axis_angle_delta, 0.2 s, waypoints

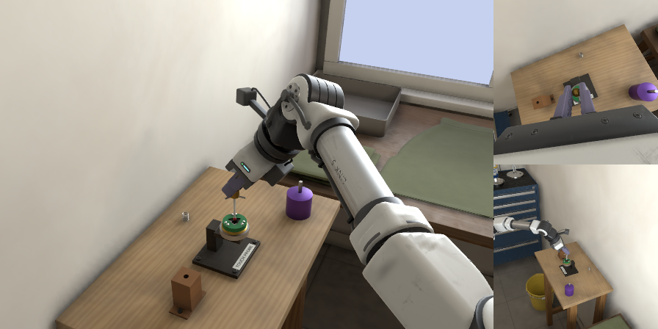R 739 95 1007, 57 -6 -82, -10 -99 0, 15. Camera 418 646 1451, 40 -74 -53, -88 -48 1

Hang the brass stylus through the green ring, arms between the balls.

position: 0.0 0.0 -1.5; gripper: 0.9
